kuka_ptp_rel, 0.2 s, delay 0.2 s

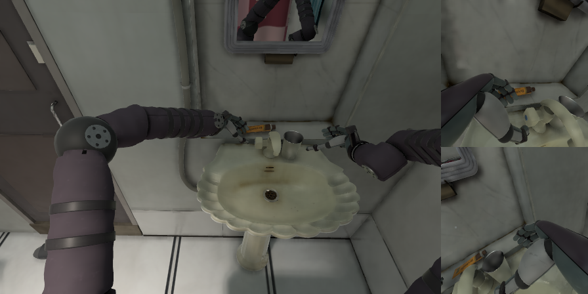R joints 29 18 3 105 105 17 -72, 663 -330 1040, 55 59 -59, 74 -68 1, 100, tips 15 -15 140, 21 100 141, 4 100 140, -12 101 136, -27 99 124. L joints 0 51 24 85 -9 2 27, 745 -87 990, 0 -77 -64, -100 0 0, 57, tips 15 -6 139, 21 -78 141, 4 -78 141, -12 -79 136, -28 -81 121. Torso joints 542. Camera 56 0 1590, 72 1 -70, 2 -100 0

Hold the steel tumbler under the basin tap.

R: PTP_REL {A1 -0.04, A2 0.18, A3 -0.01, A4 -0.13, A5 0.10, A6 0.00, A7 -0.09}
R: GRIP(100.0)
L: GRIP(57.5)
